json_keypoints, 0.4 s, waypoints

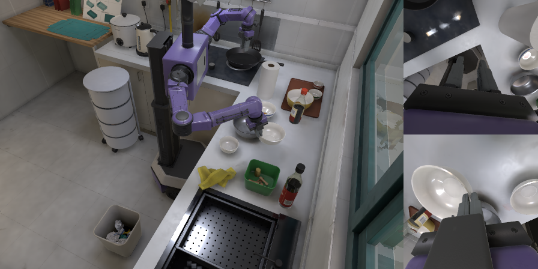R 515 -292 930, 26 16 -95, -81 -49 -31, 5. L 330 311 1081, 0 0 -100, 71 -70 1, 30. Base. Camera 468 -1329 1899, -17 69 -70, 97 26 2
{"right": {"points": [483.4, -311.9, 1044.4, 525.1, -286.0, 934.1, 504.4, -298.5, 926.3]}, "left": {"points": [329.5, 311.3, 1200.7, 347.7, 293.3, 1080.8, 312.4, 328.4, 1080.5]}, "base": [0.0, 0.0, 0.000]}

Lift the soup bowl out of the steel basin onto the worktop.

{"right": {"points": [502.5, -328.6, 974.9, 543.5, -304.8, 864.2, 526.7, -314.5, 857.8]}, "left": {"points": [329.5, 311.4, 1200.6, 347.8, 293.3, 1080.8, 312.4, 328.5, 1080.5]}}
